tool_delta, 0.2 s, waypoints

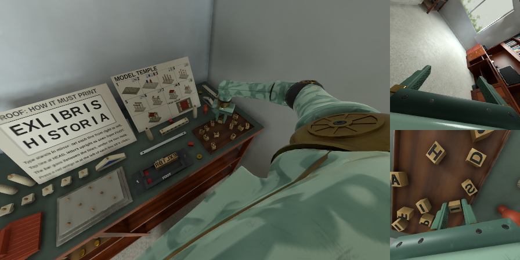R 150 557 524, 1 100 -1, -92 2 40, 32. L -239 756 -381, 29 25 -92, -66 -65 -38, 110. Base. Head -38 51. Camera 1382, 0 78 63, 100 0 0

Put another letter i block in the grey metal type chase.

R500500500500500501484 L500500500 B500501500 E504503
